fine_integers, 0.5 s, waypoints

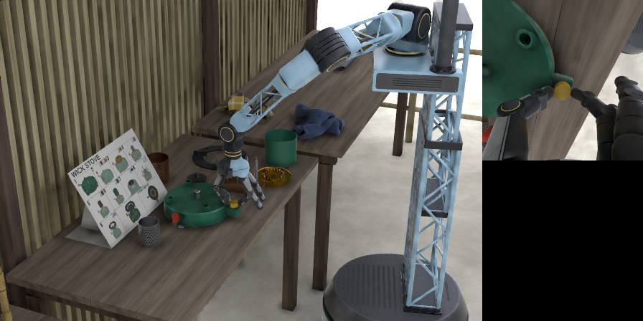R 644 352 83, -1 0 -100, -100 3 1, 29, tips 0 -28 175, 30 102 173, 0 25 178, -30 103 174. Base. Camera 246 2767 1420, 14 -89 -43, -99 -15 0
64429,35156,8346,21847,-22469,-59,2922,0,-2789,17543,3034,10198,17334,0,2463,17810,-3034,10274,17359,0,0,0

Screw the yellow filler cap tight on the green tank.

64452,35082,8223,21747,-22563,-57,3651,0,-3353,17534,3034,10595,17089,0,2929,17723,-3034,10612,17156,-1,0,1
